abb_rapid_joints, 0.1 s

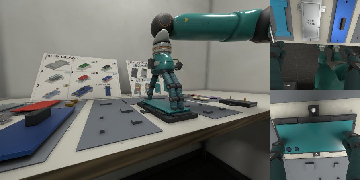R joints 107 83 -65 124 -78 92 68, 429 -225 34, 0 0 -100, -100 1 0, 126, tips 0 -73 146, 12 71 147, -12 71 147. L joints 138 86 -67 119 -53 107 -18, 366 217 215, 0 0 -100, 0 -100 0, 126, tips 0 75 145, 12 -74 147, -12 -74 147. Torso joints 366. Base. Camera 178 -33 92, 93 -36 -8, -36 -93 0
T_ROB_R: MoveAbsJ [107.0,82.5,-65.0,123.7,-78.4,91.7,67.6], vmax, fine, tool0;
T_ROB_R: g_MoveTo 126.1;
T_ROB_R: Set_thumb [0.0,-73.0,146.2];
T_ROB_R: Set_index [11.5,71.2,147.3];
T_ROB_R: Set_middle [-11.5,71.0,147.2];
T_ROB_L: MoveAbsJ [138.3,85.8,-66.9,119.5,-52.8,107.1,-17.9], vmax, fine, tool0;
T_ROB_L: g_MoveTo 126.1;
T_ROB_L: Set_thumb [0.0,75.1,145.4];
T_ROB_L: Set_index [11.5,-74.0,146.6];
T_ROB_L: Set_middle [-11.5,-74.0,146.6];
Set_torso [366.2];
Set_base [0.0,0.0,0.0];

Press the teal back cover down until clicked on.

T_ROB_R: MoveAbsJ [105.5,82.3,-65.7,123.9,-79.9,90.5,67.5], vmax, fine, tool0;
T_ROB_R: Set_thumb [0.0,-73.9,145.7];
T_ROB_R: Set_index [11.5,73.2,147.0];
T_ROB_R: Set_middle [-11.5,73.5,146.8];
T_ROB_L: MoveAbsJ [138.3,85.5,-66.9,119.3,-52.9,107.2,-17.9], vmax, fine, tool0;
Set_base [-0.1,0.0,0.0];
